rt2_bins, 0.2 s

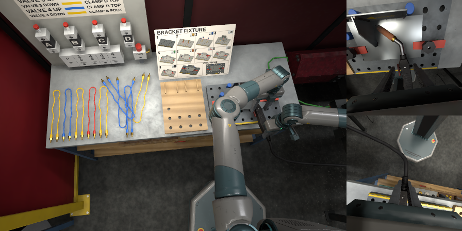R 502 -31 76, -14 -1 -99, -24 97 3, 19. L 642 7 78, -26 -2 -97, 23 -97 -4, 64. Base. Camera 222 450 1199, 29 1 -96, 8 -100 2

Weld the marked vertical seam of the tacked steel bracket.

0 128 128 128 128 128 128 255 145 130 133 129 121 127 128 128 128 128
